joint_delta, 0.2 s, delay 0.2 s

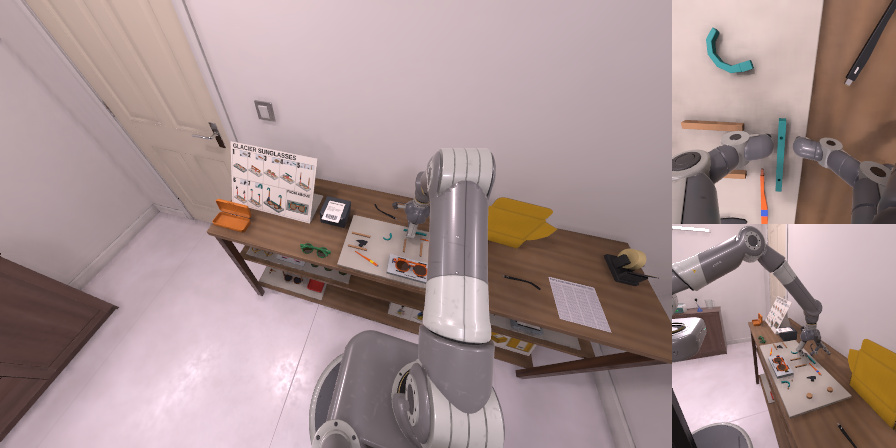R joints -11 56 -10 83 -1 49 -17, 688 44 32, 0 0 -100, 100 1 0, 19, tips 0 -23 158, 30 124 157, 0 19 160, -30 121 161. Torso joints 857. Base. Camera 12 179 869, 58 18 -80, 30 -96 0

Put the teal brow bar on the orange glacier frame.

R501504501499502495501487t500506499i500500501m500492500r500504496 B500500500
